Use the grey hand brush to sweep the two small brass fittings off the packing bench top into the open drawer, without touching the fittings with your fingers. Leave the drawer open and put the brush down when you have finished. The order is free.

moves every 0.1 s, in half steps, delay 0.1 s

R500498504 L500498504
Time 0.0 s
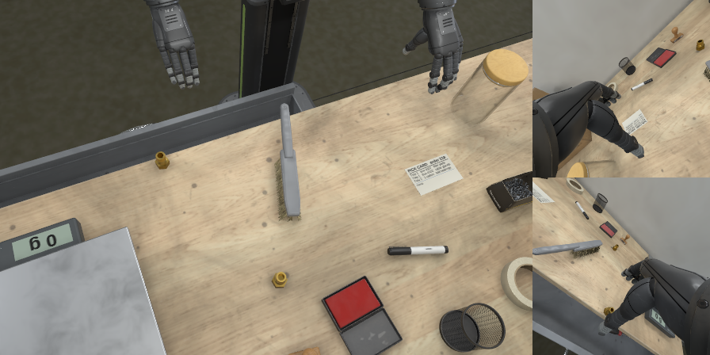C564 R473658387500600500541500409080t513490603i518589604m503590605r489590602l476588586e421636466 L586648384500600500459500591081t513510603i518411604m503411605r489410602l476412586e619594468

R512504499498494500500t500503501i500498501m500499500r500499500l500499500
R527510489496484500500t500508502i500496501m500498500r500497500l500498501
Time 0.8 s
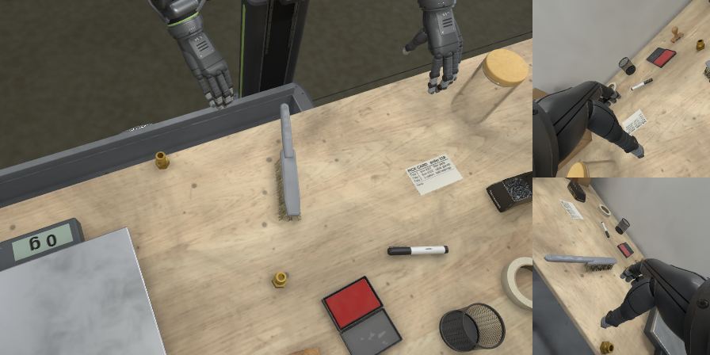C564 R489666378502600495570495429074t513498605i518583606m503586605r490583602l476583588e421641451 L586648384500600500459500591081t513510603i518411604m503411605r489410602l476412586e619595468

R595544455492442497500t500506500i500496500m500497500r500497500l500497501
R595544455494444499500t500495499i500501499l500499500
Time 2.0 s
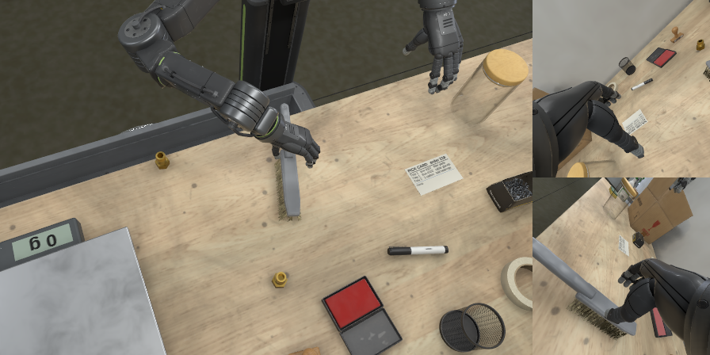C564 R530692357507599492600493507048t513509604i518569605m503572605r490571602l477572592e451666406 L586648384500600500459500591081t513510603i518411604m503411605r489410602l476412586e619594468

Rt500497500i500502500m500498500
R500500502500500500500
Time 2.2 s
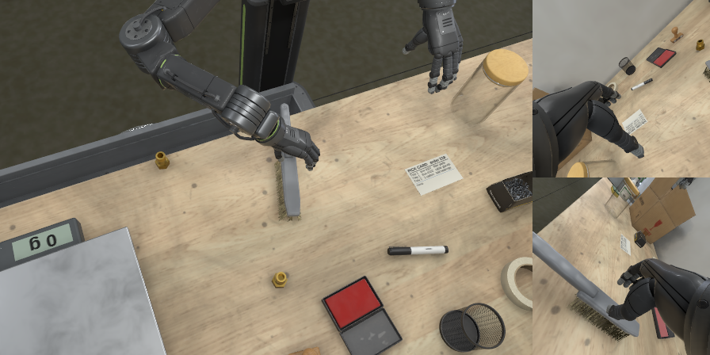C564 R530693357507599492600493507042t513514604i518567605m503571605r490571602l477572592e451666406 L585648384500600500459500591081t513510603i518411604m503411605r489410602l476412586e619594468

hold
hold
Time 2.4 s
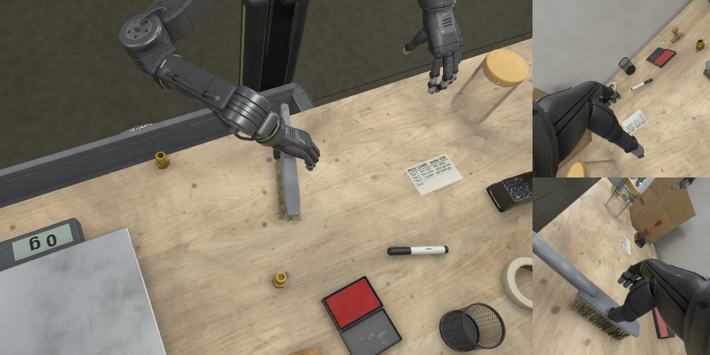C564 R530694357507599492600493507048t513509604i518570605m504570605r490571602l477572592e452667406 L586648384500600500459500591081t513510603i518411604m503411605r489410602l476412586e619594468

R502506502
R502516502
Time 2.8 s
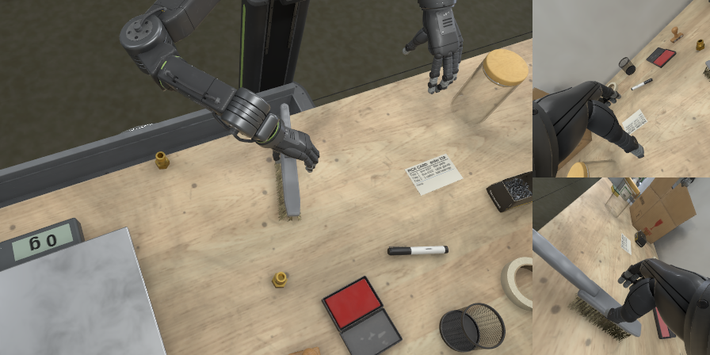C564 R530695357507599492600493507048t513509604i518570605m504570605r490571602l477572592e452667406 L586648384500600500459500591081t513510603i518411604m503411605r489410602l476412586e619594468

R502540500
R502540500
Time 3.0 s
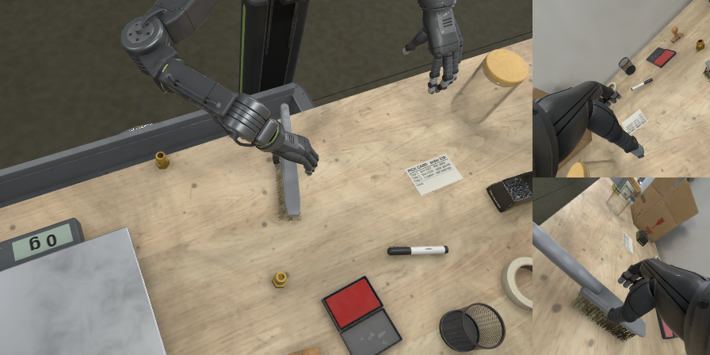C564 R530699356507599492600493507048t513509604i518570605m504570605r490571602l477572592e452668406 L586648384500600500459500591081t513510603i518411604m503411605r489410602l476412586e619594468

R500534502
R500526502
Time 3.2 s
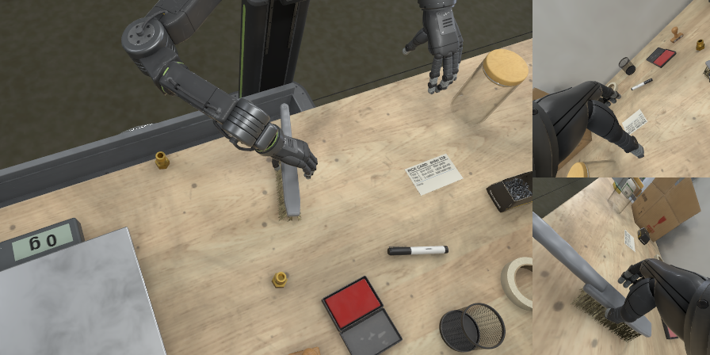C564 R530702356507599492600493507048t513509604i518570605m504570605r490571602l477572592e452669407 L586648384500600500459500591081t513510603i518411604m503411605r489410602l476412586e619594468

R500516504
hold
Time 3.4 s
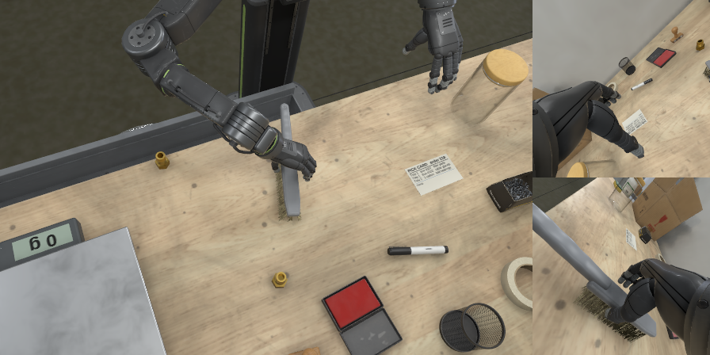C564 R530705356507599492600493507048t513509604i518570605m504570605r490571602l477572592e452670407 L586648384500600500459500591081t513510603i518411604m503411605r489410602l476412586e619594468

hold
hold
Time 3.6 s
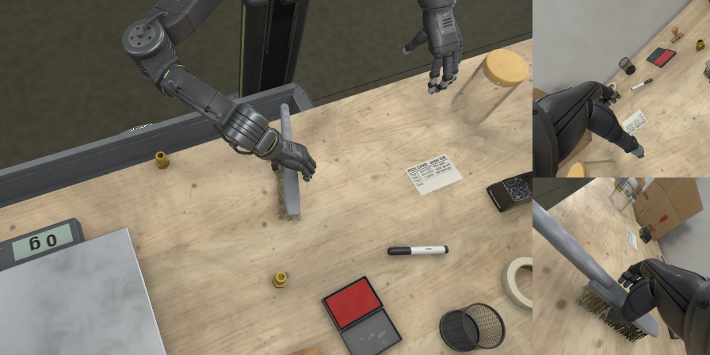C564 R530705356507599492600493507048t513509604i518570605m504570605r490571602l477572592e452671407 L586648384500600500459500591081t513510603i518411604m503411605r489410602l476412586e619594468

hold
hold
hold
R502496504
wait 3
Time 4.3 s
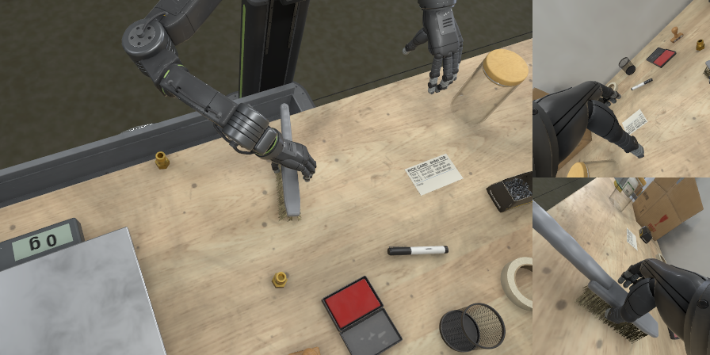C564 R531705356507599492600493507048t513509604i518570605m504570605r490571602l477572592e452671407 L586648384500600500459500591081t513510603i518411604m503411605r489410602l476412586e619594468

Rt500503500i500497500m500497500r500497500l500497500
Rt500505500i500495500m500495500r500495500l500494500
Rt500505500i500495500m500495500r500495500
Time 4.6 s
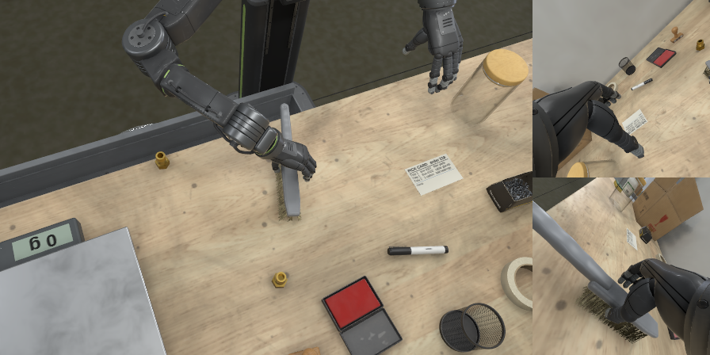C564 R531705356507599492600493507046t513510604i518568605m504569605r490569602l477570592e452671407 L586648384500600500459500591081t513510603i518411604m503411605r489410602l476412586e619594468

Rt500505500i500495500m500495500r500495500l500495500
Rt500504500i500495500m500495500r500495500l500494500
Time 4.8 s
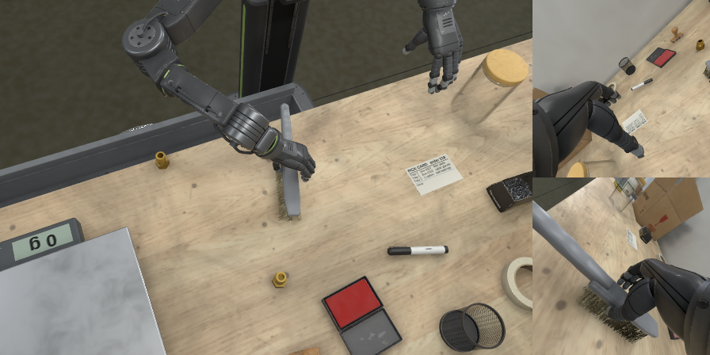C564 R531705356507599492600493507039t513513604i518564605m504565605r490565602l477566592e452671407 L586648384500600500459500591081t513510603i518411604m503411605r489410602l476412586e619594468

Rt500504500i500495500m500495500r500495500
Rt500504500i500495500m500495500r500495500l500495500
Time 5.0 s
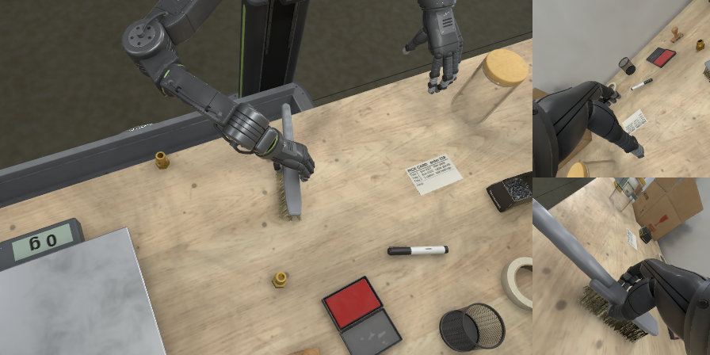C564 R531705356507599492600493507035t513515604i518562605m504563605r490563602l477563592e452671407 L586648384500600500459500591081t513510603i518411604m503411605r489410602l476412586e619594468

Rt500499500i500495500m500495500r500495500l500495500
Rt500507499i500498499m500499499
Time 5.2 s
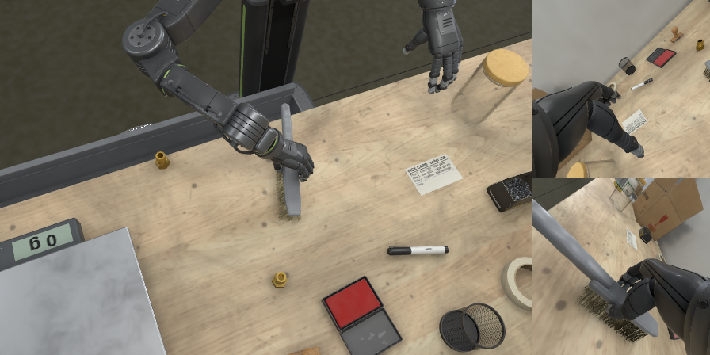C564 R531705356507599492600493507033t513514605i518560605m504560606r490561602l477560592e452671407 L586648384500600500459500591081t513510603i518411604m503411605r489410602l476412586e619594468

Rt501521495i500493498m500497498r500498499l500498500
Rt503534489i500487496m500494497r500497499
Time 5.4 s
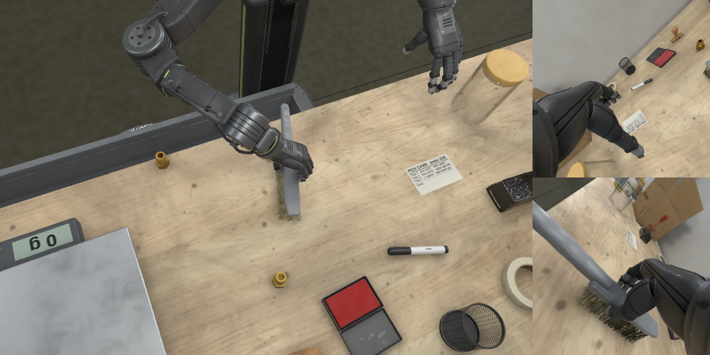C564 R531705356507599492600493507033t513513605i518559605m504560605r490559602l477557592e452671407 L586648384500600500459500591081t513510603i518411604m503411605r489410602l476412586e619594468

Rt503535488i499484496m500492498r500495499
R500496502i499482495m500490497r500495499l500499500
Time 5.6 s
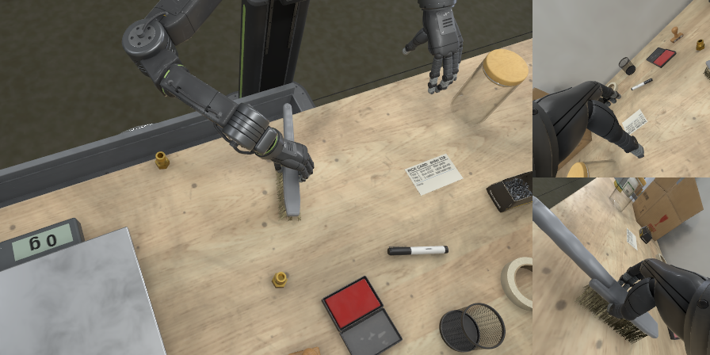C564 R531705356507599492600493507030t513517604i518560605m503560605r489560602l477557592e452671407 L586648384500600500459500591081t513510603i518411604m503411605r489410602l476412586e619594468

R502482498500502500500
R507464487500504498500i500481494
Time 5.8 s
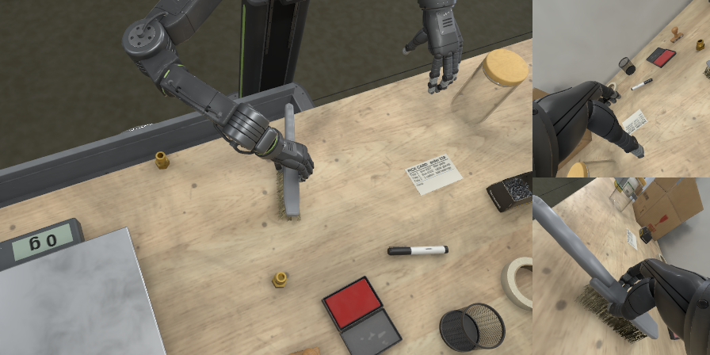C564 R530705356507599492600494507030t514517604i517560605m503560605r489560602l477557592e452671407 L586648384500600500459500591081t513510603i518411604m503411605r489410602l476412586e619594468

R514446464500512498500r501495499
R523438441500520496500
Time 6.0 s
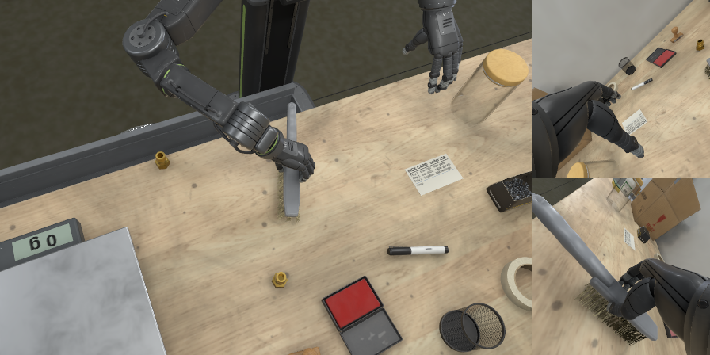C564 R531702355507599492600493505030t514517604i517560605m503560605r489560602l477556592e452670406 L585648384500600500459500591081t513510603i518411604m503411605r489410602l476412586e619594468

R532440412499528494500
R538448391497534494500e579482453
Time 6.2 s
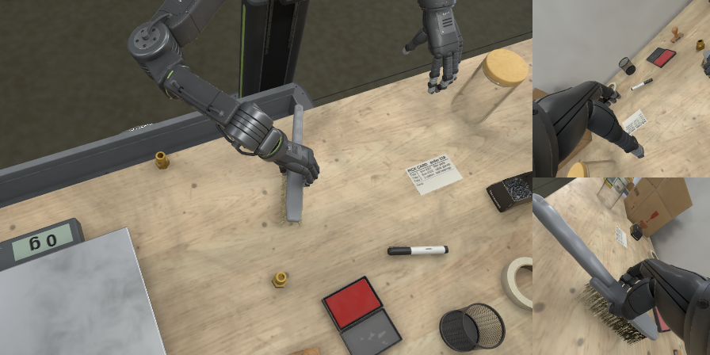C564 R533697349508599492600492499030t514517604i517560605m503560605r490559602l477556592e456669404 L585648384500600500459500591081t513510603i518411604m503411605r489410602l476412586e619594468

R542460374497538494500t500533487e595478451
R542470370498542496500e607472451
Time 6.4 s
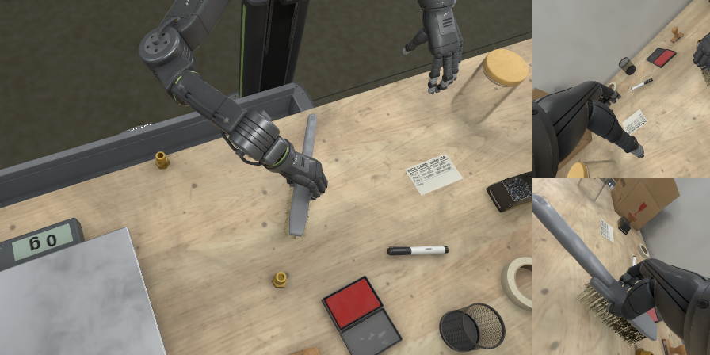C564 R537692336509599491598490486030t514517604i517560605m503560605r490559602l477556592e466667398 L586648384500600500459500591081t513510603i518411604m503411605r489410602l476412586e619594468

R542480370498542496500e620468456
R538488375496540498500
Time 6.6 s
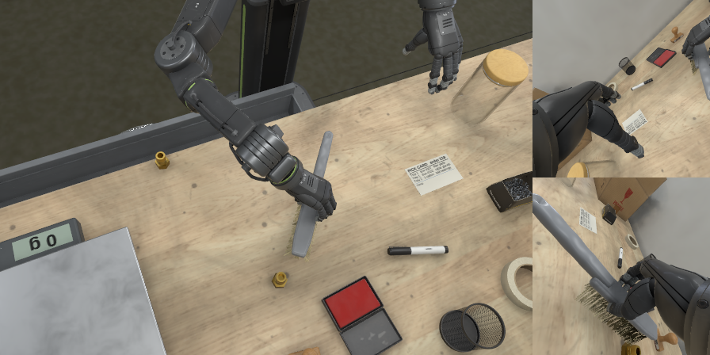C564 R540691327509599491597489477030t514517604i517560605m503560605r490560602l477556592e471666396 L586648384500600500459500591081t513510603i518411604m503411605r489410602l476412586e619594469

R532496394496536500500
R525498417496530500500
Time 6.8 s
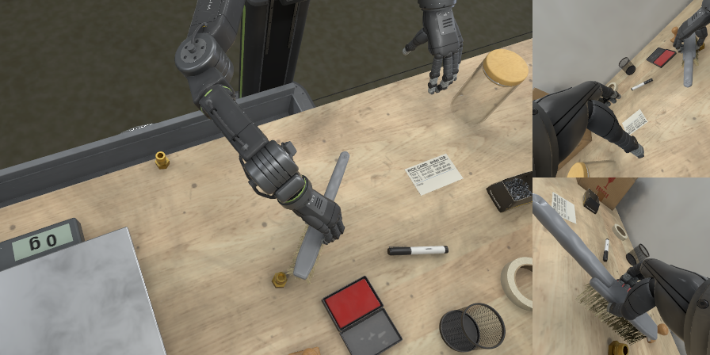C564 R543690316509599490593488466030t514517604i517560605m503560605r490560602l477556592e482663393 L586648384500600500459500591081t513510603i518411604m503411605r489410602l476412586e619594469

R515498452
hold
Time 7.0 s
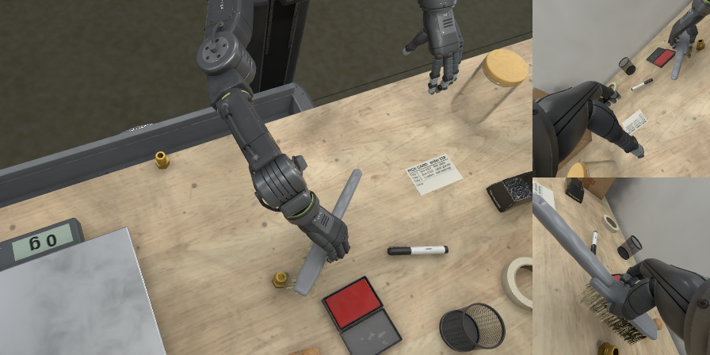C564 R545691309508599489590488458030t514517604i517560605m503560605r490560602l477556592e493659391 L586648384500600500459500591081t513510603i518411604m503411605r489410602l476412586e619594469

R502496498496504502500
hold
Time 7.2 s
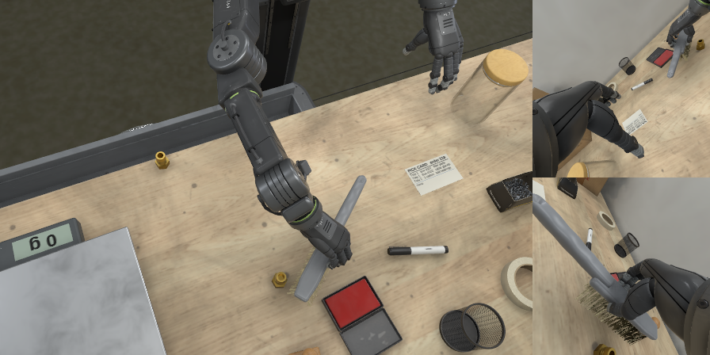C564 R545691307508599488589488457030t514517604i517560605m503560605r490560602l477556592e498657391 L586648384500600500459500591081t513510603i518411604m503411605r489410602l476412586e619594469

hold
R501496506498500500500t499533487m501490497
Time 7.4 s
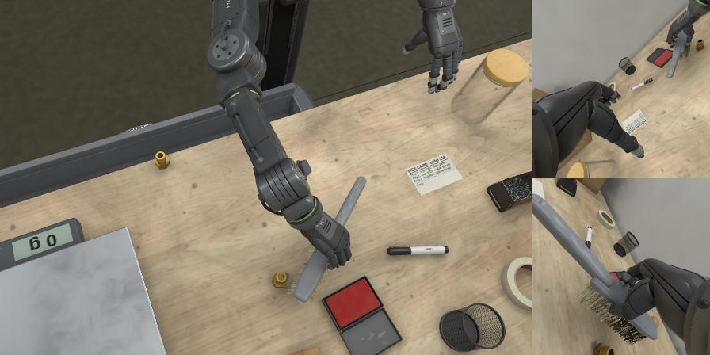C564 R545691307507599487589488456030t514517604i517560605m503560605r490560602l477556592e498657391 L585648384500600500459500591081t513510603i518411604m503411605r489410602l476412586e619594469

hold
R501496506
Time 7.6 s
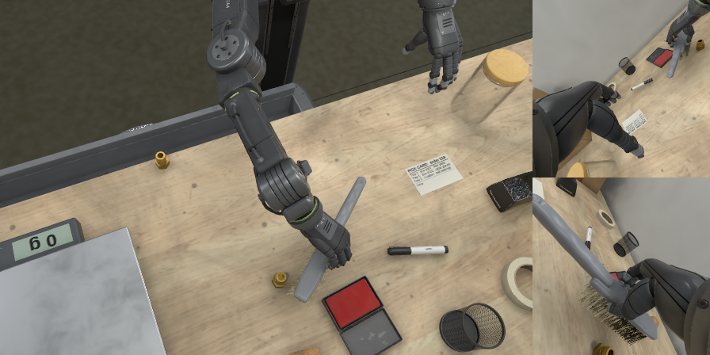C564 R545691307507599487589488456030t513517604i517560605m503560605r490560602l477556592e498657391 L586648384500600500459500591081t513510603i518411604m503411605r489410602l476412586e619594469

hold
R501500506
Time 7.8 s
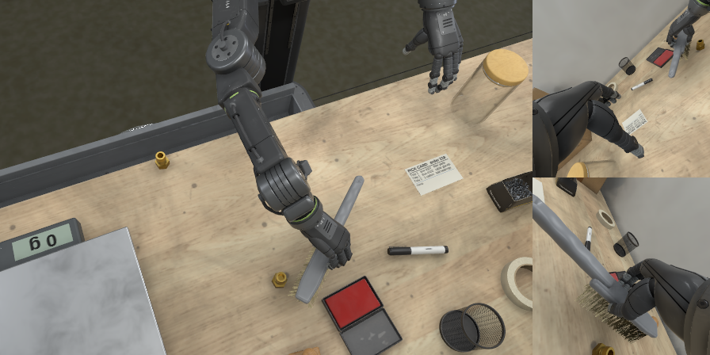C564 R545691307507599487589488456030t512517604i517560605m504560605r490560603l477556592e497657391 L586648384500600500459500591081t513510603i518411604m503411605r489410602l476412586e619594469

R501512506
R499528506
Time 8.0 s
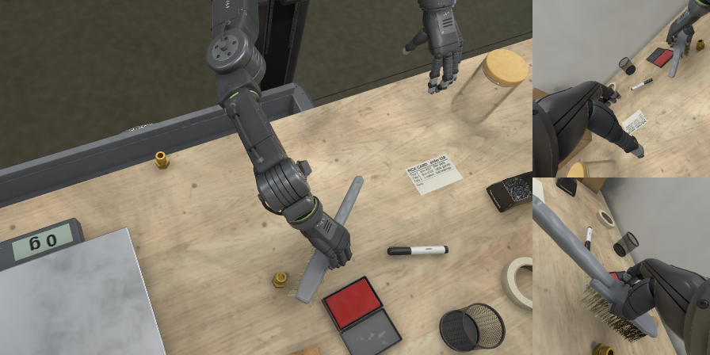C564 R545691307507599487589488456030t512517604i517560605m504560605r490560603l477556592e497657391 L586648384500600500459500591081t513510603i518411604m503411605r489410602l476412586e619594469

R497546506
R491558509
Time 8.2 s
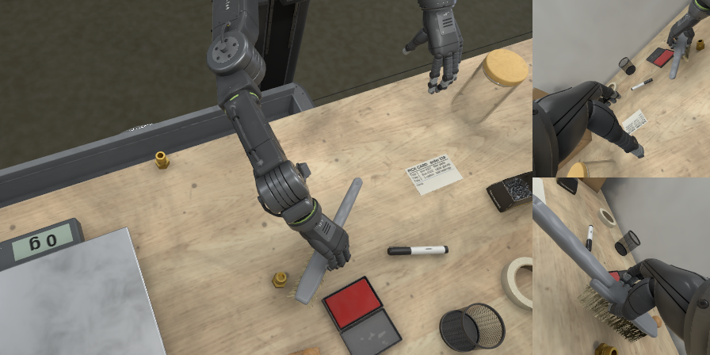C564 R545694307507599487589488456030t512517604i517560605m504560605r490560603l477556592e497658391 L586648384500600500459500591081t513510603i518411604m503411605r489410602l476412586e619594469

R478556517500502502500
R463544524
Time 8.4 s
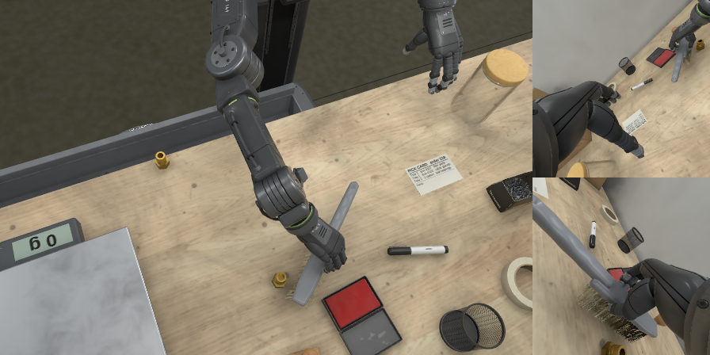C564 R545700307507599487589488456030t512517604i517560605m504560605r490560603l477556592e497661391 L586648384500600500459500591081t513510603i518411604m503411605r489410602l476412586e619594469

R446526534500504502500
R432510542502506502500
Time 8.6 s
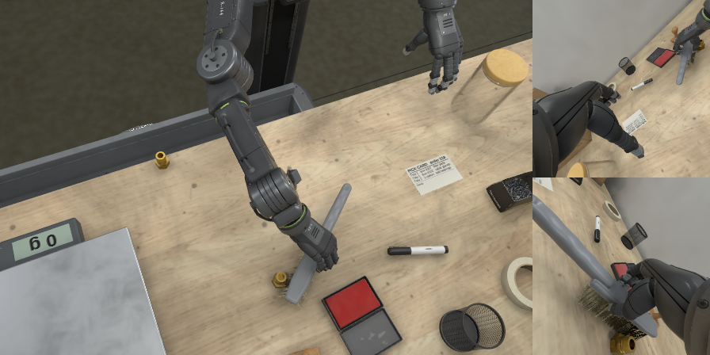C564 R541704309506599487589489456030t512517604i517560605m504560605r490560603l477556592e492665392 L586648384500600500459500591081t513510603i518411604m503411605r489410602l476412586e619594469

R423500547502508504500e396514524
R421498549502510504500e398504528
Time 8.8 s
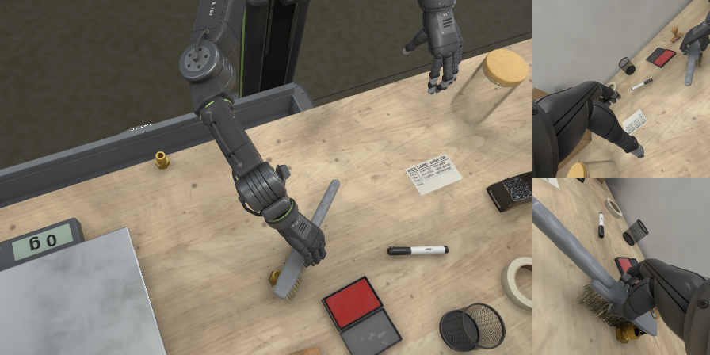C564 R533705313505599487588490453030t512517604i517560605m504560605r490561603l477556592e478669394 L585648384500600500459500591081t513510603i518411604m503411605r489410602l476412586e619594469

R421496551502510504500t502532488r500493498
R421496551504510504500
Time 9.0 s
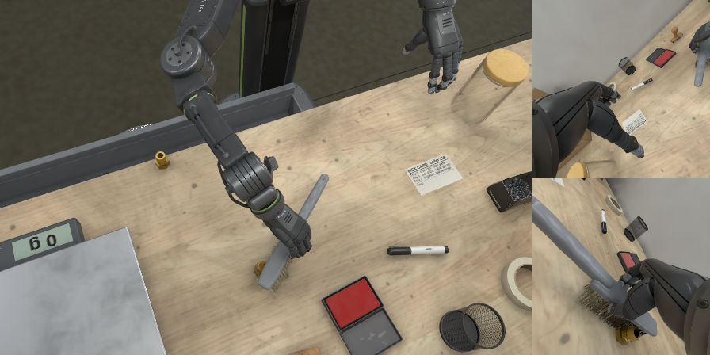C564 R526705317503599487586491450030t512517604i517560605m504560605r490561603l477556592e469669397 L585648384500600500459500591081t513510603i518411604m503411605r489410602l476412586e619594469

R422496553504510504500
R422496553504512504500
